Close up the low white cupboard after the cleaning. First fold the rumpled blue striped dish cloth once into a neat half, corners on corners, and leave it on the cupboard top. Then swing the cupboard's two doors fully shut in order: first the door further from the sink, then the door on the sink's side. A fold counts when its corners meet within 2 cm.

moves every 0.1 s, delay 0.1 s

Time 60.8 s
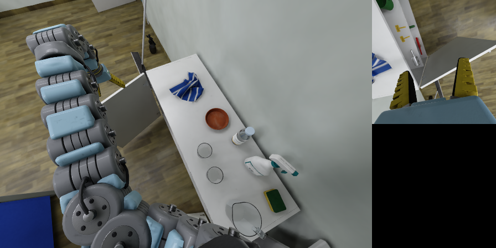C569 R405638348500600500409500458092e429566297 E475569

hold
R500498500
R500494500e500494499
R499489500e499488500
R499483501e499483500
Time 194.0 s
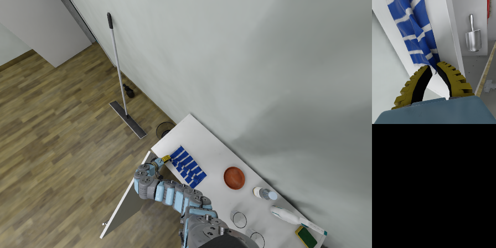C569 R465749279553571546446570454013e479681230 E475569

R488491488500500500507
R490488486497500503500
R494484487494500506508
R498484489493500507500e514494495
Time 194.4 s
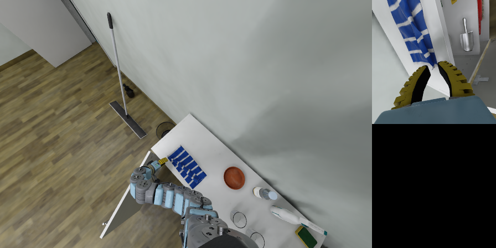C569 R460744272550575544443567451027e478680227 E475569

R499487491494500506500e510496488
R500493495497501504500e504498490
R500498499499501501500e500500496
hold
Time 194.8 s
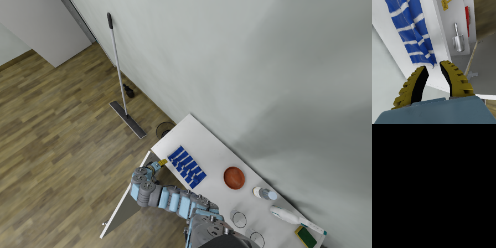C569 R459739269544581539438558447031e483678223 E475569

hold
R512499496496499503500e515500491
R524499492493498507500e530499480
R538501488490498509500e538498472
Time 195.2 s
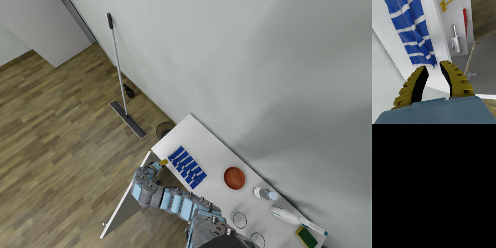C569 R460739269542583537438556445031e485678222 E475569

R540501487489498511505e542495471
R545503485489498512500e547494475
R546505484490498511510e551493481
R538505485492498509500e546494487
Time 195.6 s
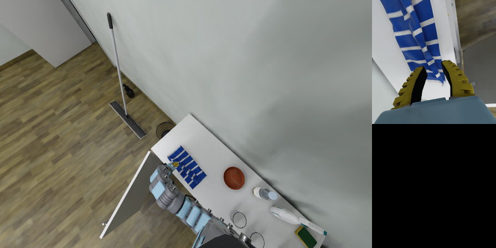C569 R480739262525594522432533435042e504676210 E475569

R530505487494498507500e533495488
R526505488495499506500
R525506489495499506507
R523505490495498505500
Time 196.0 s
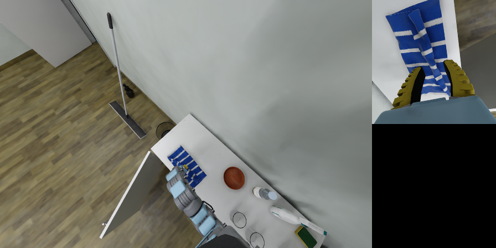C569 R494741256514598513430519431051e519674204 E475569

R522504491495498504500
R520504492496499505500e513496491
R520504492496499505505e518494494
R521504491496499505500e521492495
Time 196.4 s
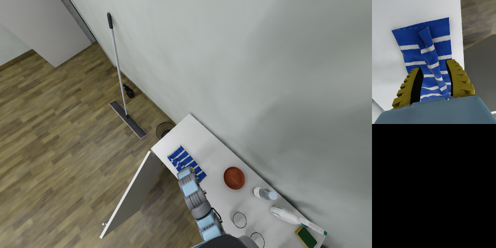C569 R502743253507600507431509428055e525672198 E475569

R521504490496499505500e523491498
R518503491496499503500e519491499
R509501496e509495500
Re503499500
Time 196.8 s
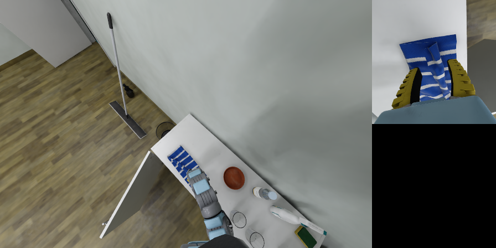C569 R511745249500600500432500427061e533669197 E475569

R500500500500500500500
hold
hold
R500500501500507500500
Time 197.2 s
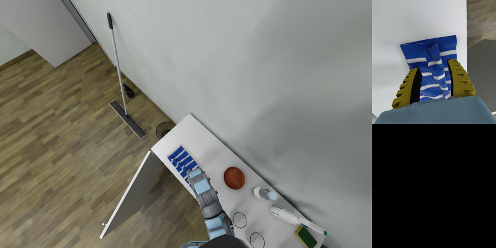C569 R511745249500600500432500427061e534668197 E475569

R501501502500514500500
R501501502500517500500
R502500502500518500500
R501500502500518500500
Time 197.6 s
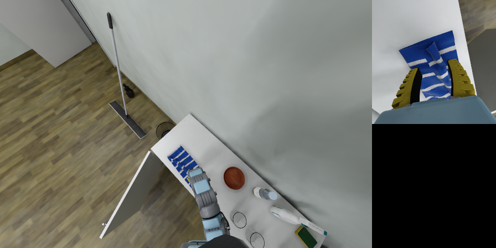C569 R512745249499600500418500442061e531669196 E475569

R501501502500518500500
R502501502500518500500
R502500501500518500500
R502500502500518500500
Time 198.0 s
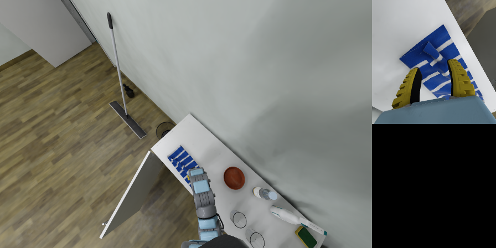C569 R513745250499600500406499467061e525671195 E475569

R502501502499518500497
R501500502500518500500
R501500502500518499500
R501501502500519499500
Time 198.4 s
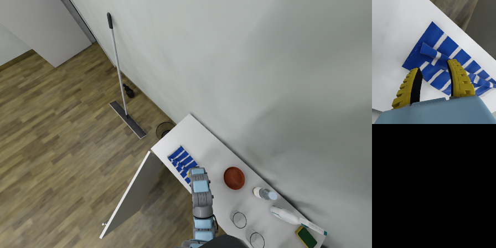C569 R513745251499600500400499491059e518673194 E475569

R502500503500519500500
R501500501500518500500
R501501502500518500500
R501501502500518500500
